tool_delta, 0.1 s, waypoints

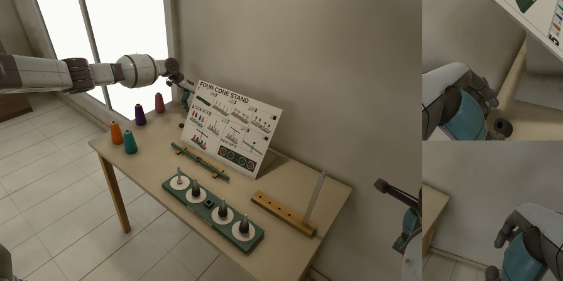R 458 548 344, 0 100 -1, 79 1 61, 20, tips 24 30 133, 25 87 135, 9 54 93. L -80 723 1204, 0 100 -1, -99 0 -12, 46, tips 21 -25 153, 34 -91 155, 9 -91 154. Base. Camera 789, 1 61 79, 100 -1 0

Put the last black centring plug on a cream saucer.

R501499498499501501501t500499500i500500500m500500499 L498498504500498501501t500501500i499501500m500500501 B500500500
